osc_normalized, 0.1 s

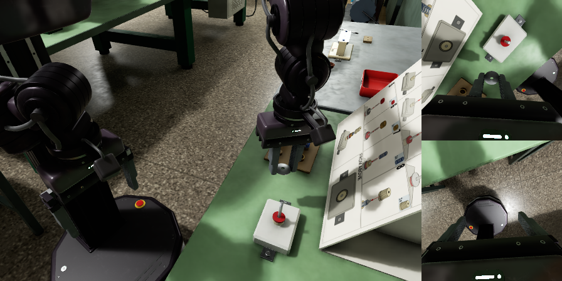R 362 -100 119, 0 0 -100, 0 -100 0, 110. L 556 177 101, -1 0 -100, -68 -73 0, 30. Base. Camera 696 -209 490, -50 59 -63, 79 62 -4

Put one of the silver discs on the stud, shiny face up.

[0.000, 0.000, 0.000, 0.000, 0.000, 0.000, -1.00, 0.057, -0.116, 0.012, 0.000, 0.000, 0.000, 0.52, 0.000, 0.000, 0.000]
